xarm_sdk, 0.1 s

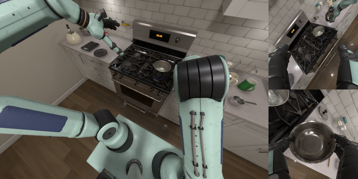R 732 -84 154, 74 -15 -66, 37 -73 58, 113, tips 0 -70 177, 15 67 178, -15 63 178. L 451 380 453, 71 -31 -64, -65 -63 -42, 152, tips 0 92 177, 15 -91 178, -15 -91 178. Camera 33 36 705, 50 29 -82, 50 -87 0
right.set_servo_cartesian([732.1, -83.7, 154.0, 139.0, -28.7, 49.8])
right.set_gripper_position(631)
right.move_thumb(0.0, -70.5, 176.7)
right.move_index(15.2, 66.5, 178.2)
right.move_middle(-15.2, 63.5, 178.1)
left.set_servo_cartesian([450.6, 380.4, 453.3, -146.8, -40.4, -68.9])
left.set_gripper_position(850)
left.move_thumb(0.0, 92.0, 176.6)
left.move_index(15.2, -90.6, 178.0)
left.move_middle(-15.2, -90.6, 178.0)

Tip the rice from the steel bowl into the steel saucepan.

right.set_servo_cartesian([728.4, -102.2, 137.3, 146.4, -35.4, 44.8])
right.set_gripper_position(547)
right.move_thumb(0.0, -49.2, 178.1)
right.move_index(15.2, 46.0, 178.2)
right.move_middle(-15.2, 43.9, 178.1)
left.set_servo_cartesian([450.4, 380.4, 453.5, -146.7, -40.3, -68.8])
